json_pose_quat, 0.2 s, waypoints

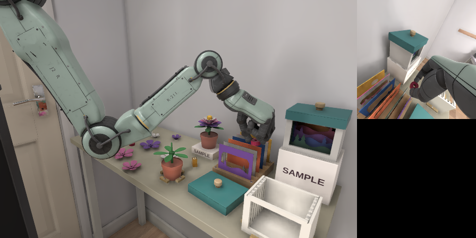R 672 -47 170, 19 21 -96, 76 -65 1, 10, tips 20 37 149, 21 77 150, 8 54 76, -14 52 67. Base. Camera 347 -583 419, 16 94 -30, 98 -17 -1
{"arm": {"position": [0.672, -0.047, 0.170], "rotation": [0.054, -0.900, -0.413, -0.132], "gripper": 0.010, "thumb": [0.020, 0.037, 0.149], "index": [0.021, 0.077, 0.150], "middle": [0.008, 0.054, 0.076], "ring": [-0.014, 0.052, 0.067]}, "base": [0.000, 0.000, 0.000]}

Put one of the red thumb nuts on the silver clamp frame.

{"arm": {"position": [0.585, 0.026, 0.167], "rotation": [0.060, -0.897, -0.420, -0.126], "gripper": 0.000, "thumb": [0.022, 0.050, 0.145], "index": [0.022, 0.065, 0.147]}}
